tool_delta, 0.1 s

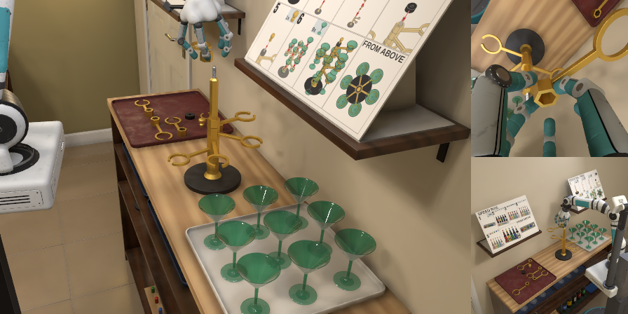R -58 347 1198, 19 97 14, 97 -21 16, 69, tips 0 -39 146, 21 -7 148, 26 36 146, -26 36 147, -20 -7 149. Base. Camera 1587, 2 49 87, 100 -4 0

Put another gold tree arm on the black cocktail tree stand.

R469519487500500503501t500500501i482501491m500500500r500500499l518501492 B500500500
